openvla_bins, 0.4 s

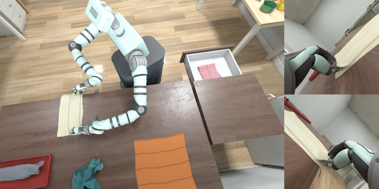R -496 -13 1035, -53 49 70, -79 1 -61, 18, tips 13 24 105, 18 55 105, 4 54 105. L -453 254 919, -55 40 73, 82 12 55, 18, tips 13 -24 105, 18 -55 106, 3 -53 106. Base. Camera 1756, -4 -39 -92

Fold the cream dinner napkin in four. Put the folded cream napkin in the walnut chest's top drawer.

128 128 128 128 128 128 99 128 128 128 128 127 128 128 129 128 128 128 128 128 128 128 96 128 127 128 128 130 127 128 126 127 128 128 128
